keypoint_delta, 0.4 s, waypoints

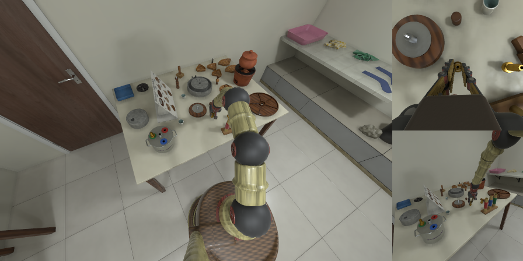R 153 989 802, -2 92 38, 100 0 5, 19. Camera 1826, 0 85 53, 100 0 0

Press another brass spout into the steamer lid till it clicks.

R476407485516499500479499500
